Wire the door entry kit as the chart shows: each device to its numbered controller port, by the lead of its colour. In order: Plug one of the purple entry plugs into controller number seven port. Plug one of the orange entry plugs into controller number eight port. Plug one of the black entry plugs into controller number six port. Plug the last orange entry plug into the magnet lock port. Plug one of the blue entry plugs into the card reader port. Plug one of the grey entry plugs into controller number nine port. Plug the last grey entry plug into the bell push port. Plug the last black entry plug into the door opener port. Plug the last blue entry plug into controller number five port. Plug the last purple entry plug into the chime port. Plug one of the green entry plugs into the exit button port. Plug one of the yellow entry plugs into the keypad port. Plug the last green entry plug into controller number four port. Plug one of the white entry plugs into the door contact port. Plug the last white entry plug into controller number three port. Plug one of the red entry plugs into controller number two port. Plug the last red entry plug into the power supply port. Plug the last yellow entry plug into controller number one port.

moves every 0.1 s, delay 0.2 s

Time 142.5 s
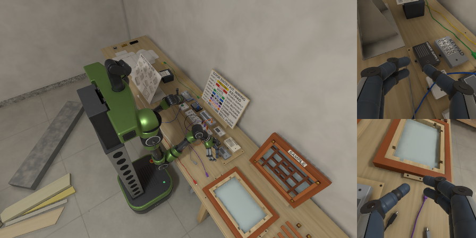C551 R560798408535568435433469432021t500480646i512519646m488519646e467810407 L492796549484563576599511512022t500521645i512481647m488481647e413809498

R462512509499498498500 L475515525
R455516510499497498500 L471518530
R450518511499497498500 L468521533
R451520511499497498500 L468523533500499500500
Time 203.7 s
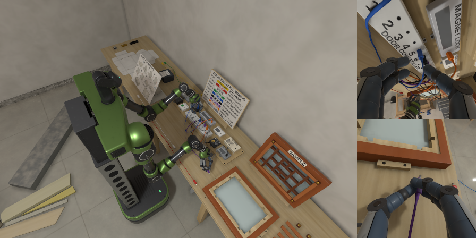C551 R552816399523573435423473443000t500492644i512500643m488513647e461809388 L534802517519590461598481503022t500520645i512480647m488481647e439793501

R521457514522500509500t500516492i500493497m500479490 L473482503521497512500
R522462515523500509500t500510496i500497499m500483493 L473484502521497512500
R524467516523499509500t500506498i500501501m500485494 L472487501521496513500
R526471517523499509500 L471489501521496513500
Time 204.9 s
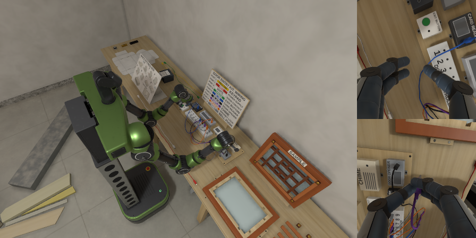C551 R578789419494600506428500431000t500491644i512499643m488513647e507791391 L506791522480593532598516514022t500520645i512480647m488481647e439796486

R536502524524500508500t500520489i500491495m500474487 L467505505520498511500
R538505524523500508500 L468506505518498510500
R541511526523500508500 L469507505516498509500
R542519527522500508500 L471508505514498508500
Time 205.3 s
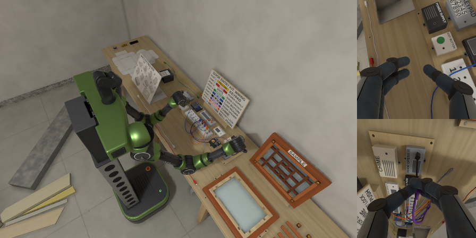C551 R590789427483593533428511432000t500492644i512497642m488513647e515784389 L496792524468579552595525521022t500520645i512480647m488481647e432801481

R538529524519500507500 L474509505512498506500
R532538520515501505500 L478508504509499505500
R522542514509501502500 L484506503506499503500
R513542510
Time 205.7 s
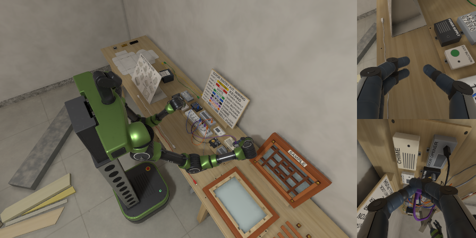C551 R604796436474580553427519435000t500492643i512497642m488513647e523776388 L487794526460567562592529527022t500520645i512480647m488481647e423804479

R506538506
R502531503
R500520501t500517492i500493496m500475487
Rt500511496i500497499m500479490
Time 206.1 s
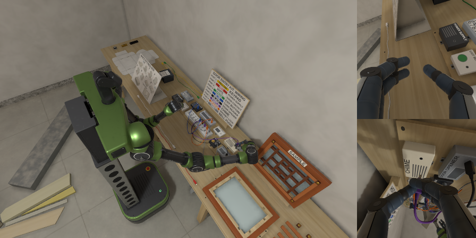C551 R609809439473577558426522437000t500492643i512497642m488513647e525773388 L484795527459564565591530529022t500520645i512480647m488481647e421805478

Rt500505499i500502501m500484493
R498500501500500500500
Rt500507497
hold
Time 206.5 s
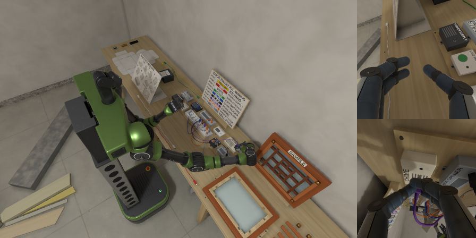C551 R609813439473577558426522437000t500491645i512499643m488513647e525774388 L484795527459564565591530529022t500520645i512480647m488481647e421805478

hold
R498501500501500497500
R497504500502500496500
R497506500502500496500
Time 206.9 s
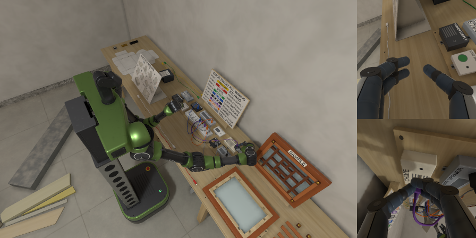C551 R609813440473577558426522437000t500491645i512499643m488512647e525774388 L484796527459564565591530529022t500520645i512480647m488481647e421805478

R498506500
R498506501
R498507501
R498507501
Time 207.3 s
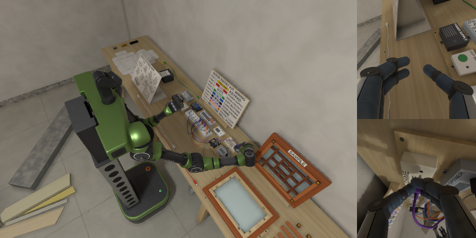C551 R609815440476577560427527437000t500491645i512499643m488512647e523776388 L484795527459564565591530529022t500520645i512480647m488481647e421805478

R498507501
R497507500
R497508501t500510496i500498499m500483492
R497509501t500513494i500496498m500481491
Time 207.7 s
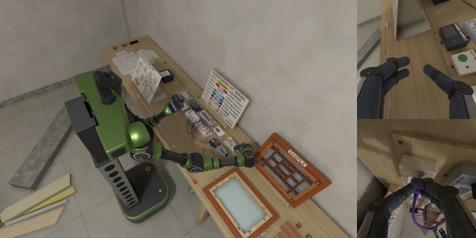C551 R609817440476576560427527437000t500490645i512499643m488512646e523775388 L484795527459564565591530529022t500520645i512480647m488481647e421805478

R497510501t500516493i500494497m500480490
R497510501t500518491i500493496m500478489
R497510501t500520490i500492495m500476488
R497510501t500521489i500491495m500475487
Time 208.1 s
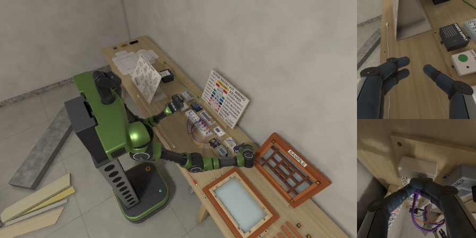C551 R609818440477576560427527437000t500491644i512497642m488512646e523775388 L484795527459564565591530529022t500520645i512480647m488481647e421805478

R497509502
hold
R496508502
hold
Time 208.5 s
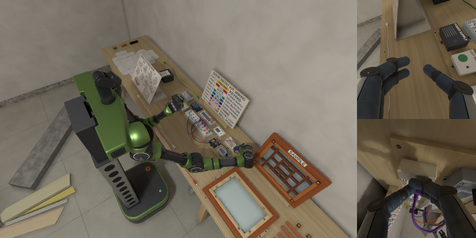C551 R609820440477576560427527437000t500491644i512496641m488512646e523775388 L484795527459564565591530529022t500520645i512480647m488481647e421805478

R496507502
R497504501
R497500501
R498498500
R498496500500500500500
R498496500
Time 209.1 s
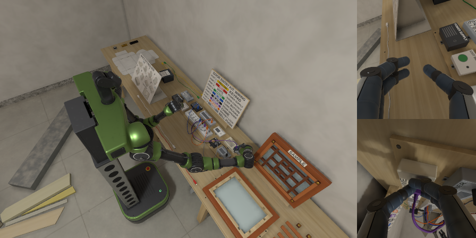C551 R609819440476576560427527437000t500491644i512496641m488512646e523775388 L484796527459564565591530529022t500520645i512480647m488481647e421805478

Rt500518491i500494497m500476488
Rt500512495i500499499m500480491 L498499500
Rm500481491
Rt500514494i500497498m500479490
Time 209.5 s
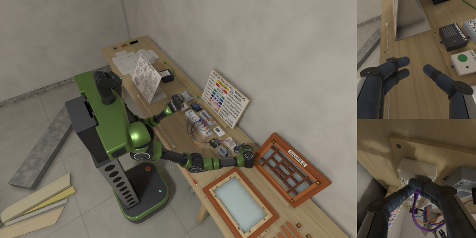C551 R609819440476576560427527437000t500491644i512496642m488512646e523776388 L484795527459564565591530529022t500520645i512480647m488481647e421805478

Rt500517492i500494497m500477489
Rt500509496i500497498m500488495 L493499502
Rt500499500i500501500m500499500 L484497505500500501500
Rt500498500i500502500m500501500 L472494508500499501500
R498498500t500497500i500503501m500502500 L462491512500497502500
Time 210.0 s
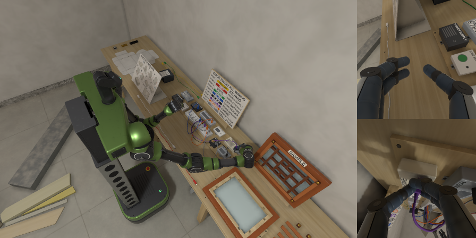C551 R609819440476576560427527437000t500491644i512497642m488513647e523776388 L483795527459564565591530529022t500520645i512480647m488481647e420806478

Rt500496500i500504501m500503500 L452490515499496503500
R499500500t500492500i500514502m500507499 L444488517499495504500
R499496498t500492500i500516503m500506499 L440487519499495505500
R501487495t500495501i500514504m500502500 L438486520500494505500
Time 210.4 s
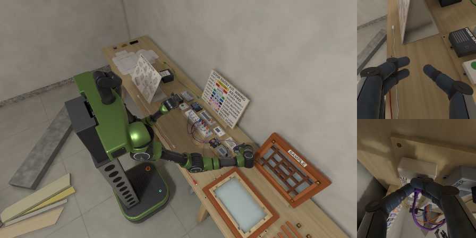C551 R609819440476576560427527437005t500486645i512501642m488516647e523776388 L470792531455563563589532531022t500520645i512480647m488481647e413807479

R501474493499500499500i500509503 L437487522500494506500
R500461495497499498500i500505501 L437488524500494507500
R495451503493497496500 L438490527500493509500
R489445516488495493500i500502500 L439493530500493511500
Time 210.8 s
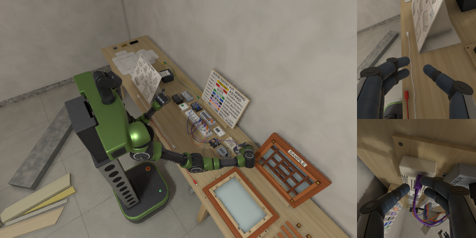C551 R610814438477577560427527437021t500480646i512516646m488519647e523775387 L450788538448561560585538536022t500520645i512480647m488481647e405809480

R484445527485493491500 L439496531499492512500
R480449535483492489500 L439497531498492512500
R479454537482492489500 L439496530497492512500
R479458538481492489500 L438495529497492511500
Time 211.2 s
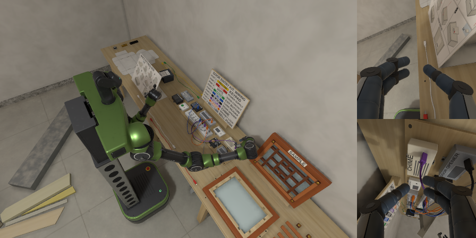C551 R607797443480586548433524430022t500480646i512518646m488519647e523775393 L430786547436555554577548542022t500520645i512480647m488481647e399810480

R479460537481492489500 L438493527497492510500
R479462537481492488500 L437491525497492509500
R479464537481492488500 L437490524497492508500
R479464537481491488500 L436489523498492507500
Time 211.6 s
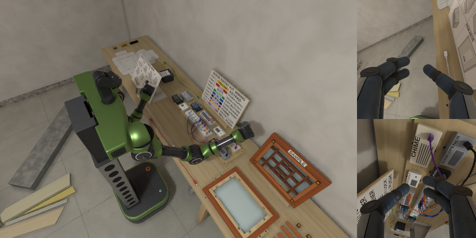C551 R600783455489596526443515420022t500480646i512519646m488519647e523772405 L409784557425548546566558547022t500520645i512480647m488481647e397810481

R479464537481491489500 L436488522498492506500
R478463538481492489500 L435487520498492506500
R478464539482492489500 L435486518498492506500
R478464538483493490500 L435485516499491505500
